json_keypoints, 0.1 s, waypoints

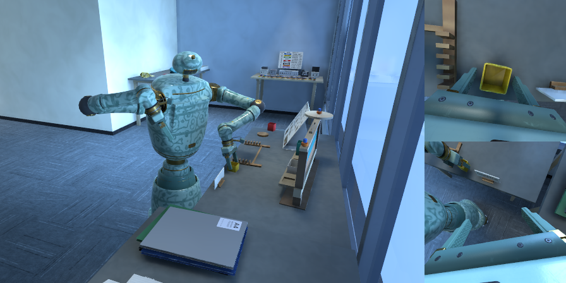R 349 -330 310, 25 40 -88, 84 -54 0, 110. L 416 85 34, 28 8 -96, 27 -96 0, 79. Base. Camera 1346 -1132 744, -63 70 -35, 74 67 2
{"right": {"points": [318.5, -377.4, 416.0, 294.4, -294.4, 310.3, 403.7, -364.8, 310.1]}, "left": {"points": [382.2, 75.1, 148.7, 429.1, 37.0, 33.9, 402.8, 132.2, 34.0]}, "base": [0.0, 0.0, 0.000]}

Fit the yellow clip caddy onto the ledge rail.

{"right": {"points": [318.6, -377.4, 415.4, 294.5, -294.0, 310.1, 403.6, -364.6, 309.5]}, "left": {"points": [382.9, 75.1, 143.1, 430.1, 36.7, 28.5, 403.8, 131.9, 28.3]}, "base": [-0.2, 0.0, -0.001]}
